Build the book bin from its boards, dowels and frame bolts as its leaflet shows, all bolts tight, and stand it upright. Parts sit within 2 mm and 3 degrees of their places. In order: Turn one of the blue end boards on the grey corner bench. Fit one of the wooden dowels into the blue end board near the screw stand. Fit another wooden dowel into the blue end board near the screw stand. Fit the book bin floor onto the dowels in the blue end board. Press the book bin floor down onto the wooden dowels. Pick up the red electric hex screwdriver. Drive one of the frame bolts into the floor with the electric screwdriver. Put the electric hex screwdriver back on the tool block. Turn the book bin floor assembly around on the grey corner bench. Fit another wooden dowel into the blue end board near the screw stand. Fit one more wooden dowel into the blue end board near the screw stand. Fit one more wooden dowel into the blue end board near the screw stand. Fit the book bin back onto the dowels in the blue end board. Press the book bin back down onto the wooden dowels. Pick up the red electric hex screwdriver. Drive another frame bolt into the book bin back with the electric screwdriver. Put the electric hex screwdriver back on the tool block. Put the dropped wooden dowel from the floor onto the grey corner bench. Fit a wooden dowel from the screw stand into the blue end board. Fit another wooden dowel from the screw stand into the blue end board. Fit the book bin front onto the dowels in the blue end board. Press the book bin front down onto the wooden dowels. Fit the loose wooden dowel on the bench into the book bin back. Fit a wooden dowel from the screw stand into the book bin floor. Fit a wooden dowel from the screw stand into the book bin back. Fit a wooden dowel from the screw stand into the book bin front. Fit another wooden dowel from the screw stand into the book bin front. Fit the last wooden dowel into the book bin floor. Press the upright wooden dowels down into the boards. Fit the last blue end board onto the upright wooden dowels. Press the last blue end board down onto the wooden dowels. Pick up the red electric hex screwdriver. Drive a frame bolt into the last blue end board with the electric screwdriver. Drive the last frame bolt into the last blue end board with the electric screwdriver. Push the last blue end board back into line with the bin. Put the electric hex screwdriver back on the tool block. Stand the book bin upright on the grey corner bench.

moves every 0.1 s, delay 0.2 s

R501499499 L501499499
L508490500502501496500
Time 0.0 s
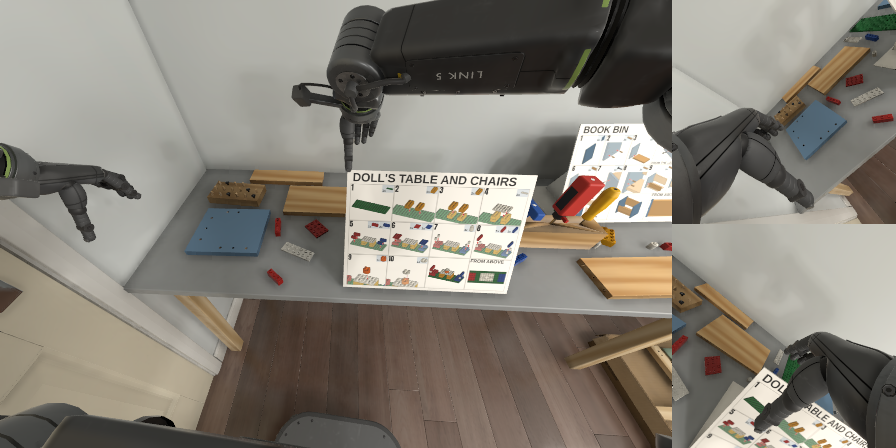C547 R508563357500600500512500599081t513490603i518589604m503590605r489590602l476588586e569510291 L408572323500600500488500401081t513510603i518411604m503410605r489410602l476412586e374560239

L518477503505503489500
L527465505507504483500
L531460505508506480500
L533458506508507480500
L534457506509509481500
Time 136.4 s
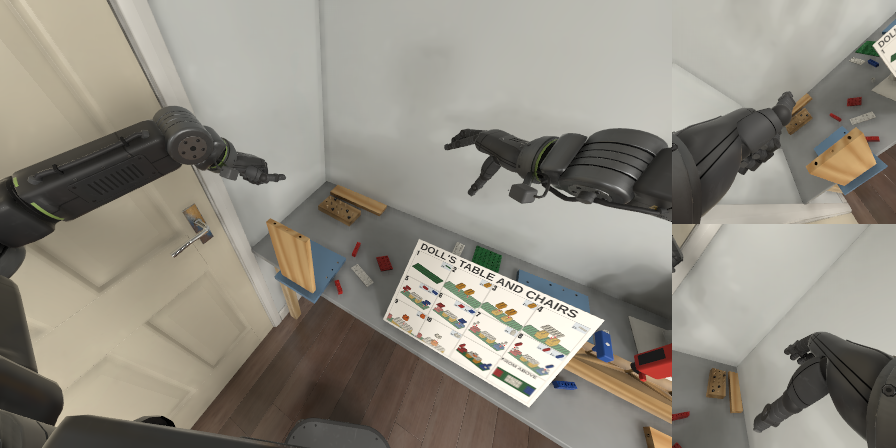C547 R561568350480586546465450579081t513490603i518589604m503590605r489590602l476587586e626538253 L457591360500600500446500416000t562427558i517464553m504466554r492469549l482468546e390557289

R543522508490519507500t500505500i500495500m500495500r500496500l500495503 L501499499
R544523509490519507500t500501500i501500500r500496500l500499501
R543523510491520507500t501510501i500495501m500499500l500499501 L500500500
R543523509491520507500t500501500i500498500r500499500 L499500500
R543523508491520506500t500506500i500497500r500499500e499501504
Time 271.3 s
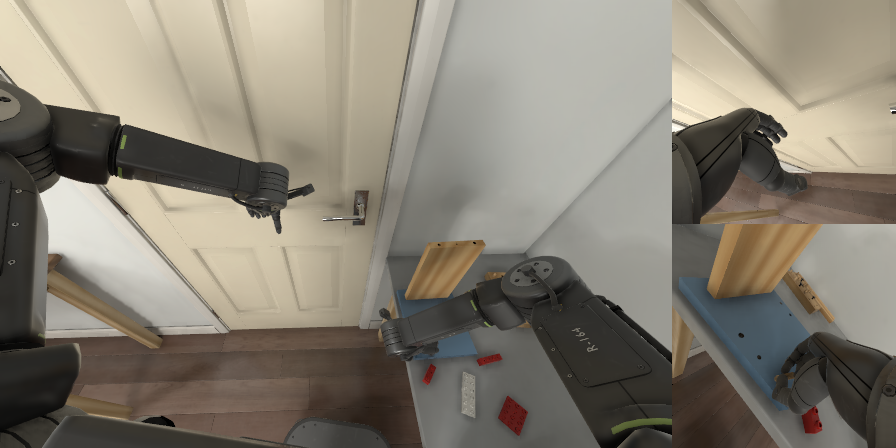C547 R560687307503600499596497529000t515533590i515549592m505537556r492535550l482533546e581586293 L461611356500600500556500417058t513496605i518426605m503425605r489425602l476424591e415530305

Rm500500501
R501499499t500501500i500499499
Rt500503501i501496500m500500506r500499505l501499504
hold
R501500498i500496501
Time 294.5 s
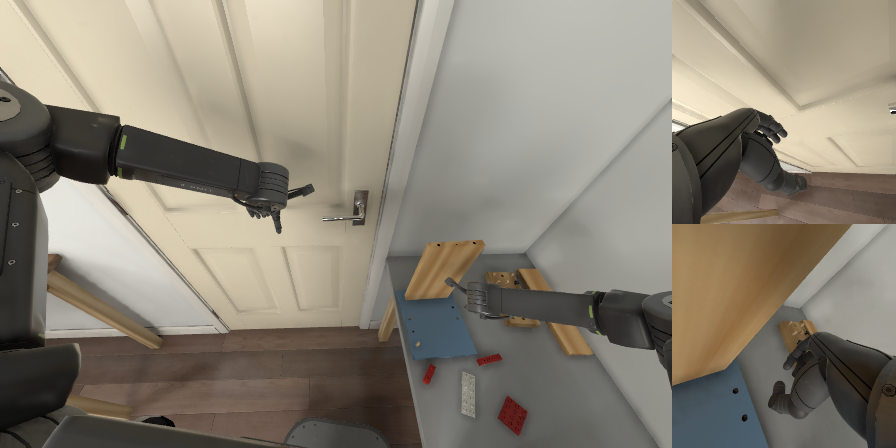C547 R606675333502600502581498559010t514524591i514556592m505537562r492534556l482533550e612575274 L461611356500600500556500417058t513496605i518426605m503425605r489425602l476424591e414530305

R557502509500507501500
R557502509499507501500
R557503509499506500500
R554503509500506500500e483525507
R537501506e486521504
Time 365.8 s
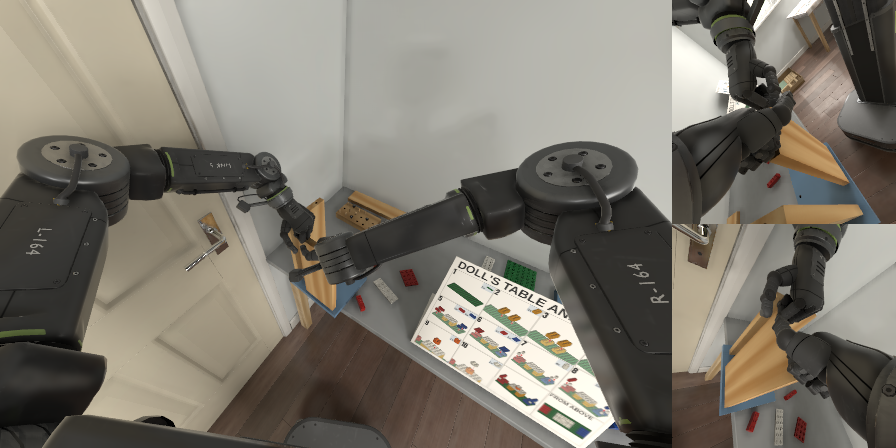C547 R496623332501600503481497598000t562572558i517535554m506536555r492532549l483531546e568547306 L478624350503600501418502557000t562427557i517465553m507467553r492468549l483469546e420549314

R501501500m496497498
Rm498500499 Lm499498501
Rm501502500 Lm499497501
R503493498497500501500m504505501 L501497498499500503500
R504484497495500501500m504507502 L501490496499500505500m499497502
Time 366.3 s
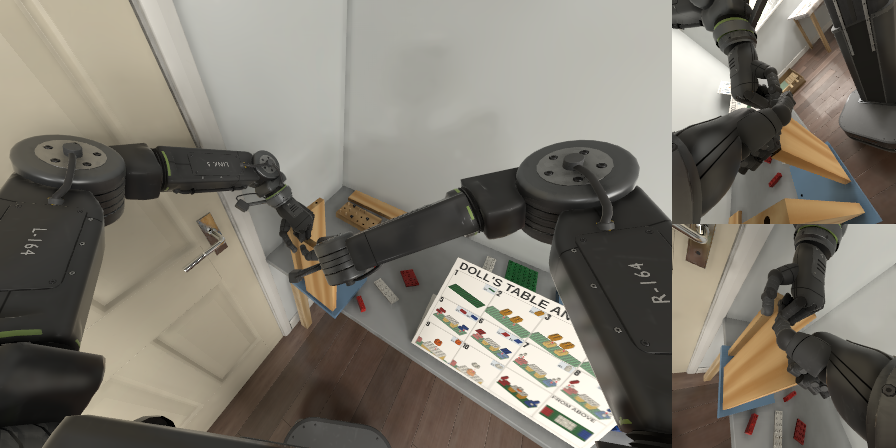C547 R496623332501600504481496598000t562572558i517535554m502531553r492532549l483531546e568546304 L478623349504600501418503557000t562427557i517465553m504463554r492468549l483469546e419548311

R512477496m503506503 L501479496500500505500m499497501
R522476494497500501500m501500501 L502469496
R538482493m499497500 L501469497m500498500
R550491492m499496499 L501477498500500501500
R557495492 L501485499
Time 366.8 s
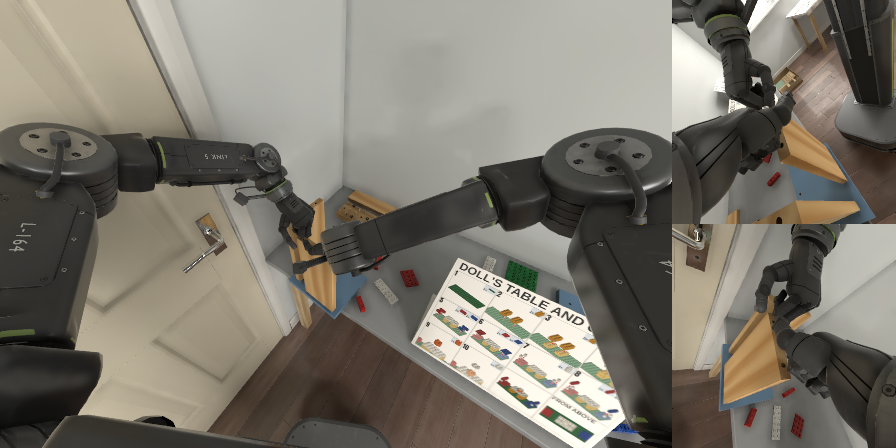C547 R498618330500600500481500598000t562572558i517535554m506538555r492532549l483531546e573541302 L478619348500600500418500557000t562427557i517465553m503459555r492468549l483469546e419543310

R557494493 L502488499
R548485494 L501489499
R535472495 L500489498
R520458496e519471477 L500488498
R509448498e511464479 L499488498
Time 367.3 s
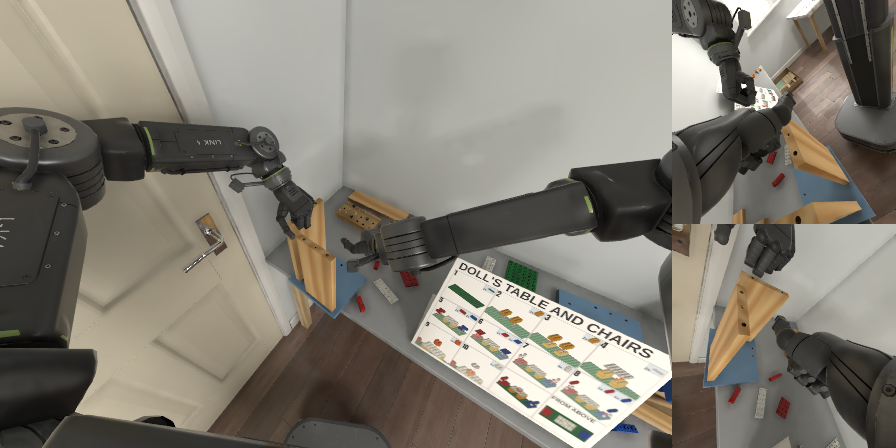C547 R521613328499600499481501598000t562572558i517535554m505534554r492532549l483531546e594537292 L478610348498600500418499557000t562427557i517465553m503457556r492468549l483469546e418539309

R502456498e505471485 L499491499
R500473499
hold
L501500499
hold
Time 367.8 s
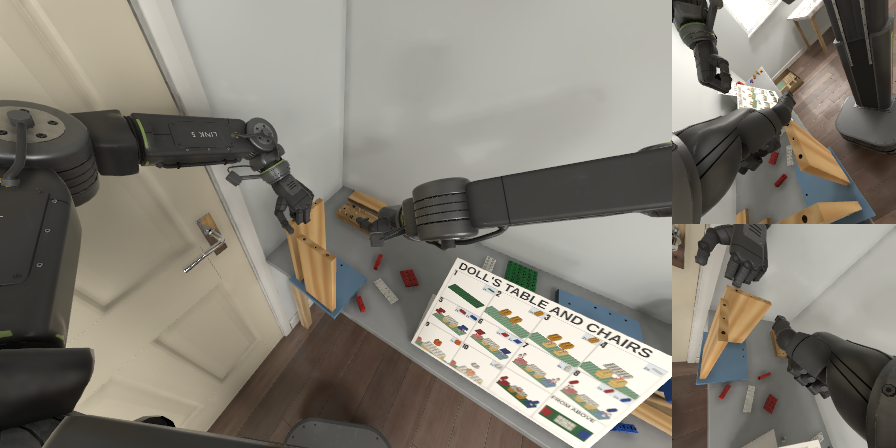C547 R526596327499600499481501598000t562572558i517535554m505534554r492532549l483531546e600526284 L478605348498600500417499556000t562427557i517465553m503457556r492468549l483469546e418538309

hold
hold
hold
R499500498 L499500498
hold
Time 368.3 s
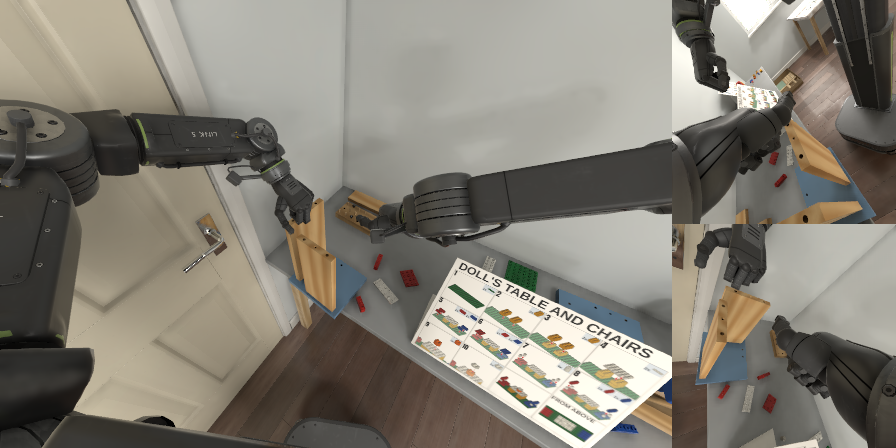C547 R526595327500600499481501598000t562572558i517535554m505534554r492532549l483531546e600526284 L478606348498600500417499556000t562427557i517465553m503457556r492468549l483469546e417538309

hold
hold
Ri500499501
Rt507490508i500495514m500498505r500499502
Rt508470524i500504538m499501523r500497514l500498505
Rt495449538i501532550m499522545r499513543l499499525
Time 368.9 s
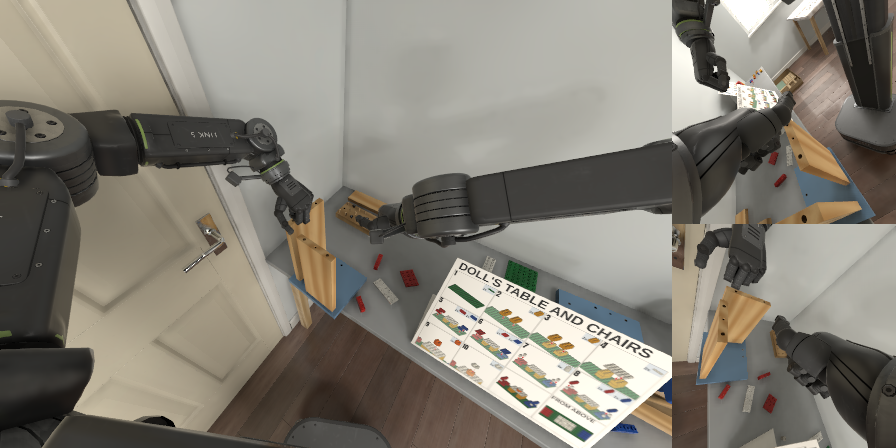C547 R526595327500600499481501598000t562572558i517535554m505534554r492532549l483531546e600526284 L478606348498600500417499556000t562427557i517465553m503457556r492468549l483469546e417538309

Rt465437539i500554537m499550545r497540551l496520543
Rt449445525i500551514m499549529r498560537l493552536
Rt456463509i500529499m499533508r499550513l495554518
Ri500511497m500518499r500523501l501540498
Rm500509499r500509498l501514495
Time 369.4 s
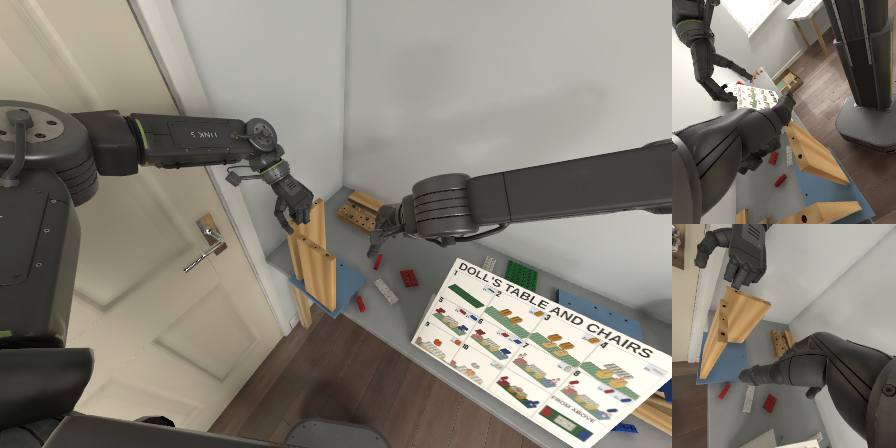C547 R526595327500600499481501598055t541507604i517578607m504572606r489563603l475547589e600526284 L478606348498600500417499556000t562427557i517465553m503457556r492468549l483469546e417538309

Rt493498499l501506497
Rl500503498 B502500495
Rl500503499 B506500484
B511500472
B516501460
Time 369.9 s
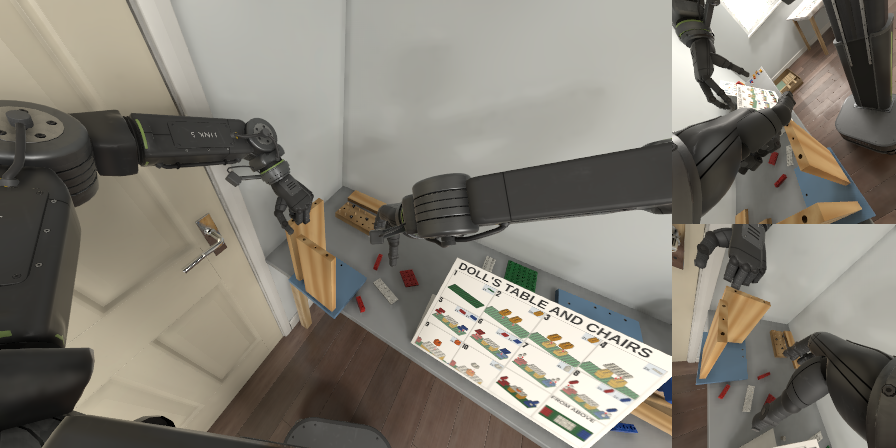C547 R526595327500600499481501598081t514490603i517586605m503589605r489590602l476587586e600526285 L478606348498600500417499556000t562427557i517465553m503457556r492468549l483469546e418538309

B520501450
B524500441
B527500434
B529500428
B530499425
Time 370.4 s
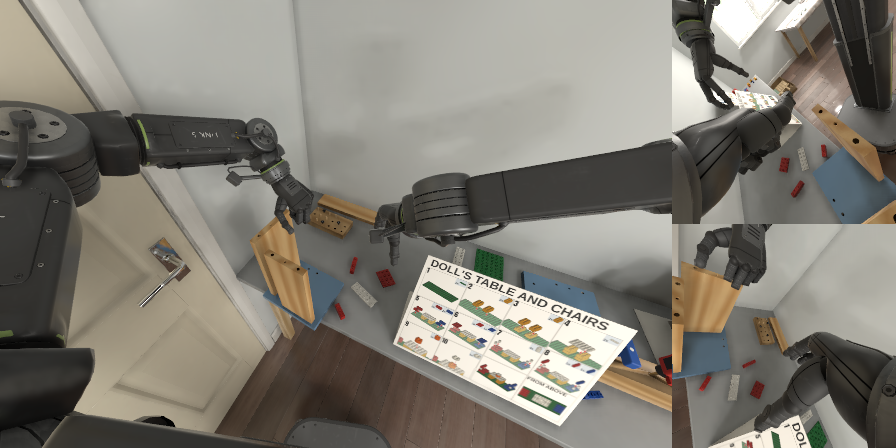C547 R526595327500600498481501598081t513490603i517586605m503589605r489590602l476588586e600526284 L478606348499600500418499557000t562427557i517465553m503457556r492468549l483469546e418538309

B530499424
B530500424
B529500427
B527500432
B524500439
